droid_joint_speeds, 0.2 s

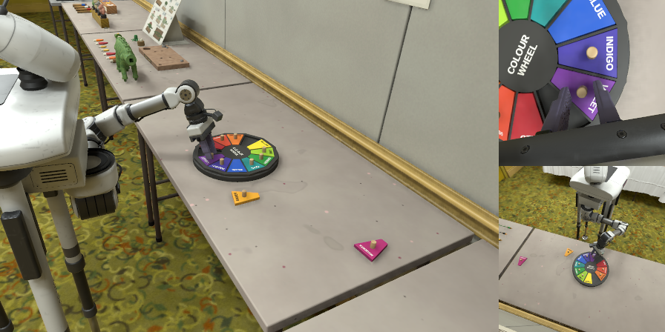R joints -99 88 64 116 75 94 13, 600 244 48, 28 -19 -94, -55 -84 0, 31. Torso joints 462. Base. Camera 361 -884 715, 27 81 -53, 95 -29 4

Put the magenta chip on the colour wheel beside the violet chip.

[0.06, 0.14, -0.13, -0.09, -0.12, 0.05, -0.13, 0.71, 0.000, 0.000, 0.000, 0.00]
